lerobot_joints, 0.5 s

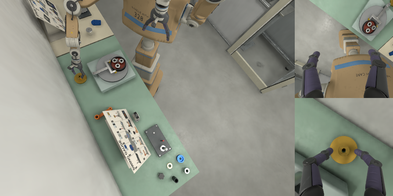R joints 81 37 -125 63 -31 -5 -141, 541 -407 66, 40 -4 -91, -11 -99 0, 56, tips 0 -37 146, 0 36 146. L joints 154 10 -99 98 -84 63 -94, 262 111 532, 0 0 -100, 0 -100 0, 126, tips 0 75 146, 0 -74 147. Torso joints 659. Base. Camera 831 237 1144, -31 -3 -95, -39 91 10
{"right_j1.pos": 81.2, "right_j2.pos": 37.0, "right_j3.pos": -125.0, "right_j4.pos": 63.4, "right_j5.pos": -31.4, "right_j6.pos": -5.2, "right_j7.pos": -140.7, "right_grip.pos": 45, "right_thumb_x.pos": 0.0, "right_thumb_y.pos": -36.9, "right_thumb_z.pos": 145.9, "right_index_x.pos": 0.0, "right_index_y.pos": 35.9, "right_index_z.pos": 146.2, "left_j1.pos": 154.4, "left_j2.pos": 9.9, "left_j3.pos": -99.2, "left_j4.pos": 98.3, "left_j5.pos": -84.3, "left_j6.pos": 62.9, "left_j7.pos": -93.8, "left_grip.pos": 100, "left_thumb_x.pos": 0.0, "left_thumb_y.pos": 74.5, "left_thumb_z.pos": 146.0, "left_index_x.pos": 0.0, "left_index_y.pos": -74.0, "left_index_z.pos": 146.6, "t1.pos": 659.2, "forward.pos": 0.0, "left.pos": 0.0, "turn_left.pos": 0.0}

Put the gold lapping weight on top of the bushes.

{"right_j1.pos": 76.2, "right_j2.pos": 34.0, "right_j3.pos": -125.2, "right_j4.pos": 56.9, "right_j5.pos": -27.8, "right_j6.pos": -3.5, "right_j7.pos": -141.4, "right_grip.pos": 30, "right_thumb_x.pos": 0.0, "right_thumb_y.pos": -27.2, "right_thumb_z.pos": 146.0, "right_index_x.pos": 0.0, "right_index_y.pos": 26.9, "right_index_z.pos": 146.3, "left_j1.pos": 154.4, "left_j2.pos": 9.9, "left_j3.pos": -99.2, "left_j4.pos": 98.3, "left_j5.pos": -84.3, "left_j6.pos": 62.9, "left_j7.pos": -93.8, "left_grip.pos": 100, "left_thumb_x.pos": 0.0, "left_thumb_y.pos": 74.5, "left_thumb_z.pos": 146.0, "left_index_x.pos": 0.0, "left_index_y.pos": -74.0, "left_index_z.pos": 146.6, "t1.pos": 659.2, "forward.pos": 0.0, "left.pos": 0.0, "turn_left.pos": 0.0}
